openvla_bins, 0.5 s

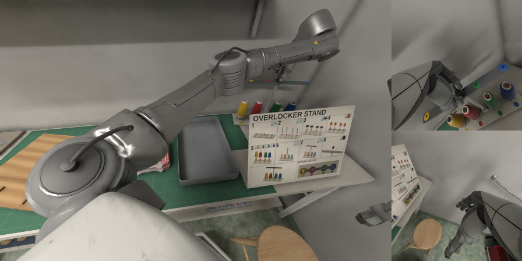R 310 125 188, 0 71 70, 99 7 -8, 104, tips 9 -10 133, 25 112 135, 7 113 135, -11 113 131. L 414 -260 641, 1 71 71, -8 70 -71, 18, tips 15 -31 134, 26 -65 135, 7 -66 136, -11 -47 60. Base. Camera 544, 0 -71 -70

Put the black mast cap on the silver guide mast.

128 128 128 128 128 128 255 128 128 128 128 128 128 128 128 128 128 128 128 128 123 123 128 128 128 59 128 127 129 127 125 128 128 126 128 128 129 134 128 128 128
